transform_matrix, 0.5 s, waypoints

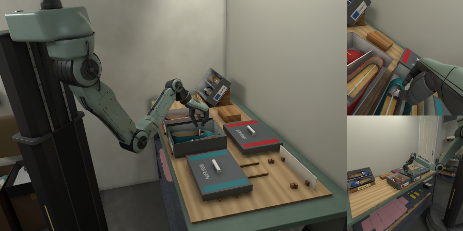R 276 575 111, 0 1 -100, 86 52 0, 4, tips 19 39 149, 21 73 150, 8 51 87, -13 48 79. Base. Camera 732 -659 767, -40 82 -41, 91 41 -7
matrix: -0.517 0.856 -0.003 0.276 0.856 0.517 0.011 0.575 0.011 0.003 -1.000 0.111; gripper: 0.004; thumb: 0.019 0.039 0.149; index: 0.021 0.073 0.150; middle: 0.008 0.051 0.087; ring: -0.013 0.048 0.079
base: 0.000 0.000 0.000

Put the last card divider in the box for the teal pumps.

matrix: -0.517 0.856 -0.003 0.276 0.856 0.517 0.008 0.574 0.009 0.001 -1.000 0.127; gripper: 0.007; thumb: 0.019 0.037 0.149; index: 0.021 0.077 0.151; middle: 0.008 0.052 0.092; ring: -0.013 0.048 0.080
